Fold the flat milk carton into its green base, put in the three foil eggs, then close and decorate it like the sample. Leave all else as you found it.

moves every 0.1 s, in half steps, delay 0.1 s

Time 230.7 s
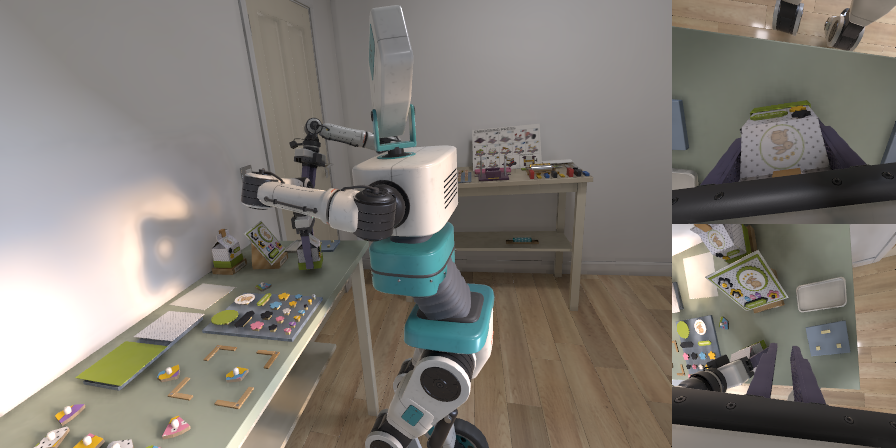C517 R462581596479594473556534576021e546544621 L463629550500600500495500400081e446546479

L499528498
L500516500
hold
hold
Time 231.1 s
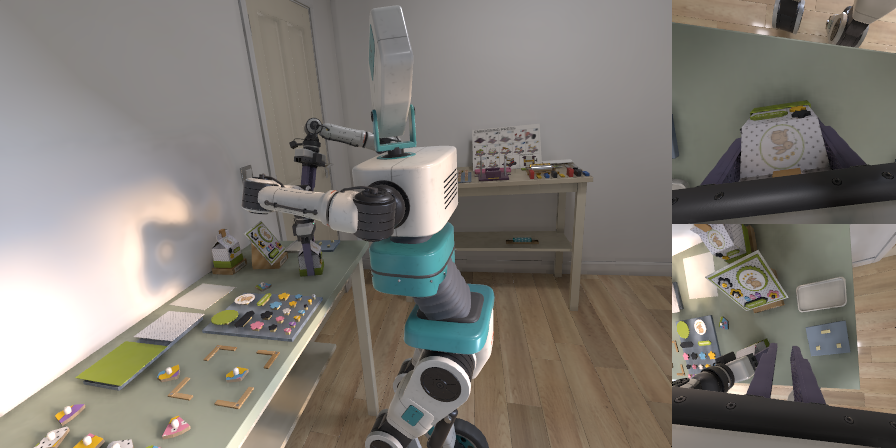C517 R462580596479594473556534576021e546544621 L463634550500600500495500400081e446549479

hold
L500502500500500500523
hold
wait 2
L500500500
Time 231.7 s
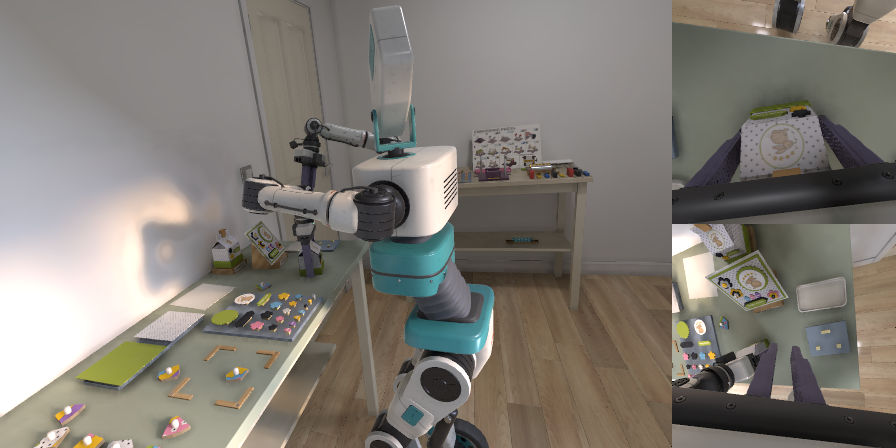C517 R462581596479594473556534576021e546544621 L463634550500600500495500400104e446549479

hold
L500484500
L500456500
L500428500
L500410500
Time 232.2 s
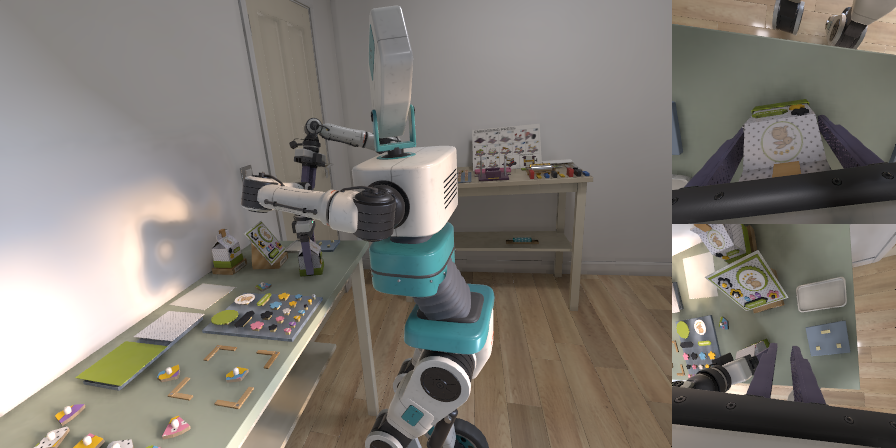C517 R462581596479594473556534576021e546544621 L463630550500600500495500400104e446547478

L500402500
L500402500
L502402499
L503402496
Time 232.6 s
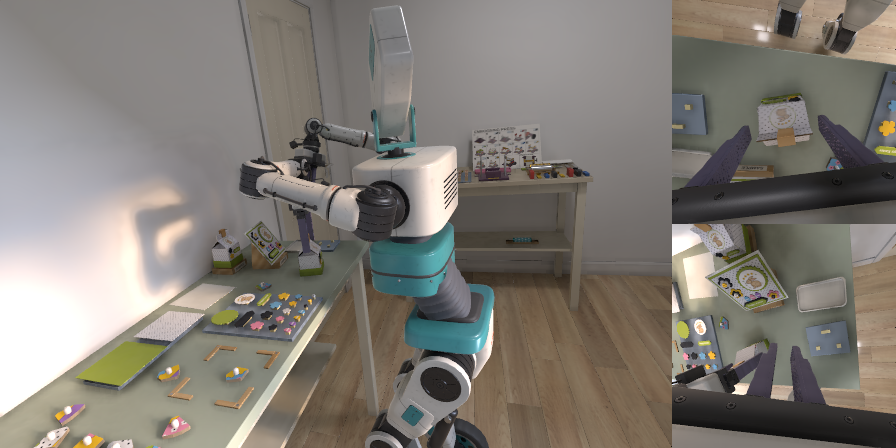C517 R462581596479594473556534576021e546544621 L463609550500600500495500400104e448537477

L510414476
L522436447
L529456432e491464446
L529470432
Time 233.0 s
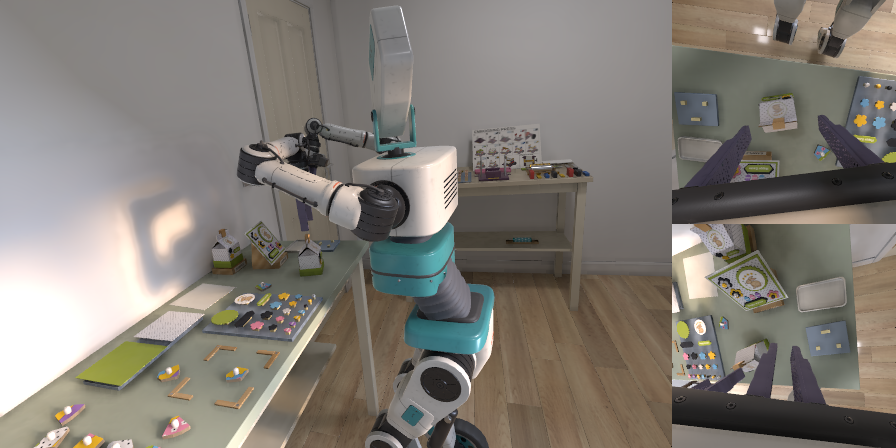C517 R462581596479594472556534576021e546544621 L465591545500600500495500400104e449528471

L524482451
L510492476
hold
hold
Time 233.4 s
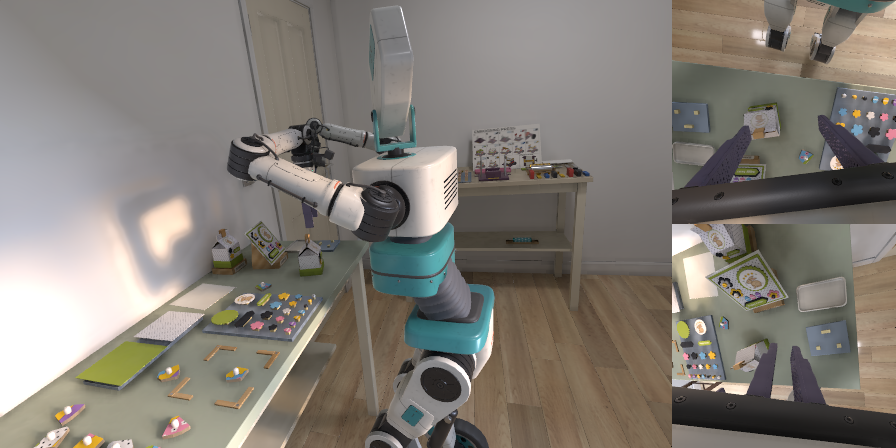C517 R462580596479594473556534576021e546544621 L470586534500600501495501400104e447524463

hold
hold
hold
hold
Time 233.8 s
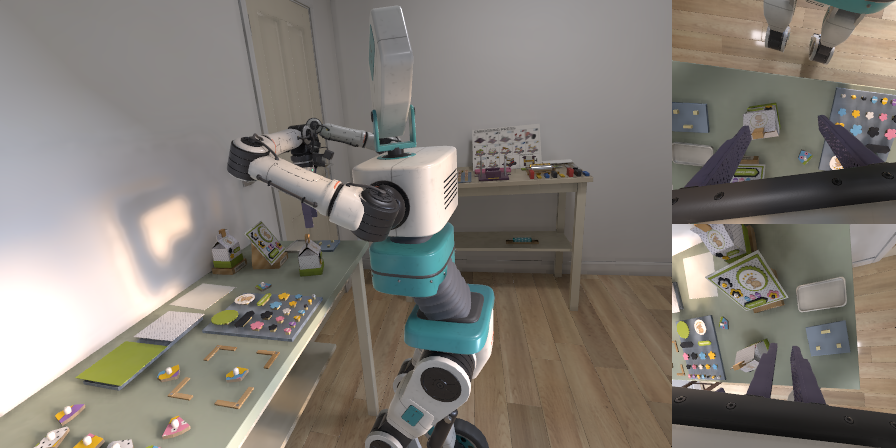C517 R462581596479594473556534576021e546544621 L470586534500600500495500400104e447524463

hold
hold
hold
hold
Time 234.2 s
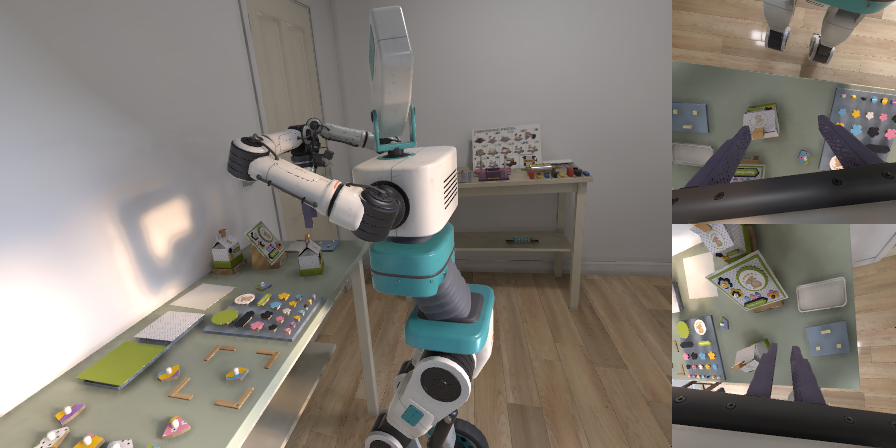C517 R462581596479594473556534576021e546544621 L470586534500600500495500400104e447524463

hold
hold
hold
hold
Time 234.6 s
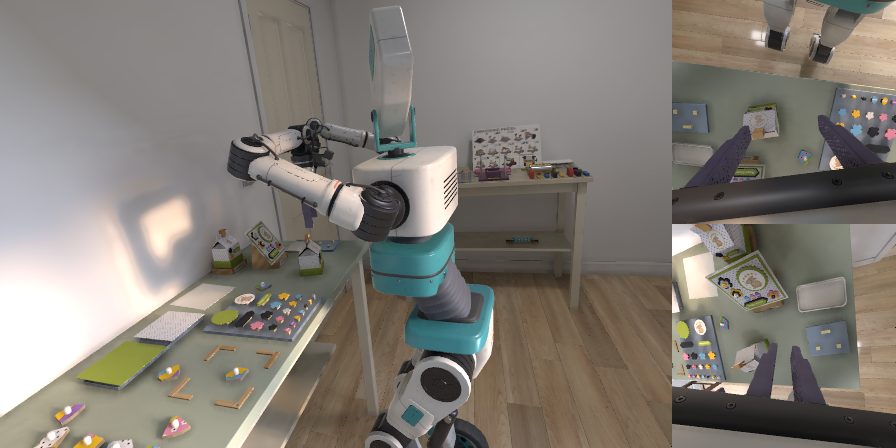C517 R462581596479594473556534576021e546544621 L470586534500600500495500400104e447524463

done
